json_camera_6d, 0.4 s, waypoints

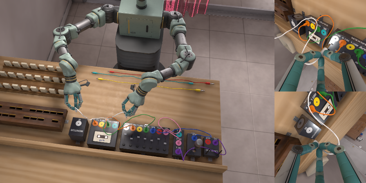R -334 87 1431, 7 94 34, 5 34 -94, 5, tips 0 -15 147, 8 1 144, -9 2 144. L -58 117 1452, -50 73 46, 56 -13 82, 8, tips 0 19 147, 8 -1 143, -9 -2 143. Base. Camera 1511, 1 -50 -87
{"right": {"position": [-0.334, 0.087, 1.431], "rotation": [0.996, -0.085, 0.027, 0.054, 0.336, -0.940], "gripper": 0.005, "thumb": [0.000, -0.015, 0.147], "index": [0.008, 0.001, 0.144], "middle": [-0.009, 0.002, 0.144]}, "left": {"position": [-0.058, 0.117, 1.452], "rotation": [-0.661, -0.666, 0.344, 0.557, -0.129, 0.820], "gripper": 0.008, "thumb": [0.000, 0.019, 0.147], "index": [0.008, -0.001, 0.143], "middle": [-0.009, -0.002, 0.143]}, "base": [0.000, 0.000, 0.000]}

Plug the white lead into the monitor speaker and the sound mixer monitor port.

{"right": {"position": [-0.338, 0.147, 1.475], "rotation": [0.996, -0.081, 0.022, 0.047, 0.321, -0.946], "gripper": 0.000, "thumb": [0.000, -0.015, 0.146], "index": [-0.003, -0.001, 0.138], "middle": [0.002, 0.002, 0.139]}, "left": {"position": [-0.062, 0.170, 1.496], "rotation": [-0.660, -0.666, 0.346, 0.552, -0.119, 0.825], "gripper": 0.000, "thumb": [0.000, 0.019, 0.147], "index": [-0.003, 0.000, 0.138], "middle": [0.002, 0.000, 0.138]}, "base": [0.000, 0.000, 0.000]}
